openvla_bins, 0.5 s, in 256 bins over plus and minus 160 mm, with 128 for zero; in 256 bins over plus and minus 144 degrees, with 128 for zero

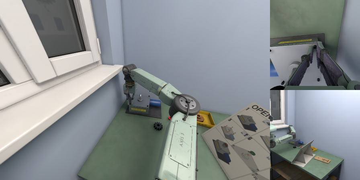R -33 88 701, 0 86 51, -95 -16 26, 8. Base. Camera 537, 0 -86 -51

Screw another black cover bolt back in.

131 131 124 128 177 157 16 128 128 128
